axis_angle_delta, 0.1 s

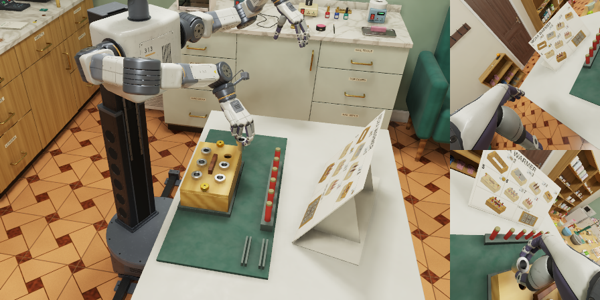R 507 -6 1009, 1 1 -100, 98 -20 1, 28, tips 15 25 125, 24 68 126, 6 69 125, -10 41 57, -22 41 52. L 403 425 1193, 0 0 -100, -100 0 0, 96, tips 15 12 123, 21 -106 124, 4 -106 125, -13 -107 122, -28 -104 102. Base. Camera 1189 -981 1810, -50 64 -58, 78 62 2

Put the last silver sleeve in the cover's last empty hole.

right position: -1.9 -3.1 0.2; rotation: -0.07 0.02 1.00 7.0; gripper: 1.3; thumb: 0.1 0.8 -0.2; index: 0.0 -0.4 -0.1; middle: 0.0 -0.4 -0.1; ring: 0.0 0.0 0.0; little: 0.0 0.1 0.0
left position: 0.0 0.0 0.0; rotation: 0.89 0.45 0.10 0.1
base: 0.0 0.0 0.0
